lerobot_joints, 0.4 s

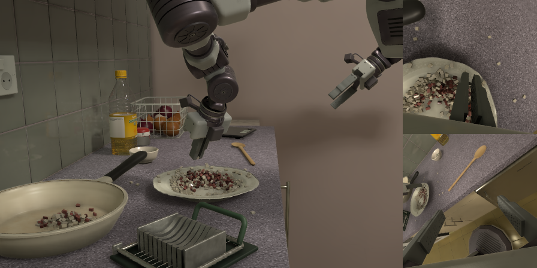R joints 36 61 -45 134 -52 -17 -72, 429 -123 178, 37 64 -67, 58 -72 -37, 104. L joints 33 76 -63 123 -44 -44 -58, 427 378 59, 49 6 -87, 14 -99 1, 7. Torso joints 892. Camera -456 853 318, 86 -48 -19, -49 -87 -1
{"right_j1.pos": 36.0, "right_j2.pos": 60.9, "right_j3.pos": -45.5, "right_j4.pos": 133.8, "right_j5.pos": -51.6, "right_j6.pos": -17.4, "right_j7.pos": -72.2, "right_grip.pos": 100, "left_j1.pos": 32.9, "left_j2.pos": 75.6, "left_j3.pos": -62.7, "left_j4.pos": 122.9, "left_j5.pos": -43.5, "left_j6.pos": -44.4, "left_j7.pos": -58.3, "left_grip.pos": 7, "t1.pos": 892.1}

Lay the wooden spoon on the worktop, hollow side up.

{"right_j1.pos": 36.1, "right_j2.pos": 60.7, "right_j3.pos": -45.6, "right_j4.pos": 133.5, "right_j5.pos": -51.8, "right_j6.pos": -17.4, "right_j7.pos": -72.3, "right_grip.pos": 100, "left_j1.pos": 14.4, "left_j2.pos": 86.9, "left_j3.pos": -70.9, "left_j4.pos": 125.4, "left_j5.pos": -0.9, "left_j6.pos": -36.5, "left_j7.pos": -93.0, "left_grip.pos": 8, "t1.pos": 892.1}
